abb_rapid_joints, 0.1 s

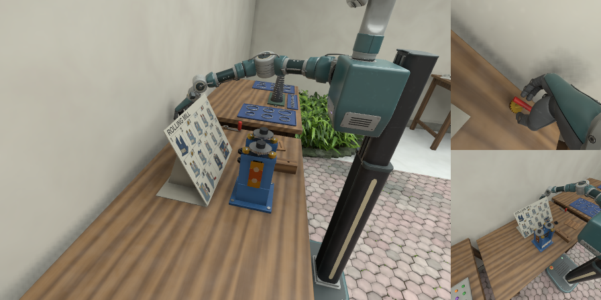R joints 85 28 -112 48 -85 44 -164, 728 -214 830, -18 -3 -98, 98 12 -18, 32, tips 15 23 124, 23 70 125, 6 70 125, -10 40 66, -21 39 59. Torso joints 683. Base. Camera 306 910 1362, 15 -86 -49, -97 -22 8
MoveAbsJ [85.4,28.1,-111.9,48.1,-84.8,43.7,-164.0], vmax, fine, tool0;
g_MoveTo 31.9;
Set_thumb [14.8,23.4,124.3];
Set_index [23.4,70.2,125.1];
Set_middle [6.0,70.5,125.3];
Set_ring [-9.7,40.5,66.0];
Set_little [-20.9,39.4,59.4];
Set_torso [682.9];
Set_base [0.0,0.0,0.0];

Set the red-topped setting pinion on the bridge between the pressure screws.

g_MoveTo 26.7;
Set_thumb [14.8,28.4,124.3];
Set_index [23.4,66.2,125.1];
Set_middle [6.0,65.5,125.3];
Set_ring [-9.8,40.1,65.6];
Set_little [-21.1,39.1,59.3];
Set_base [0.0,-0.1,0.0];
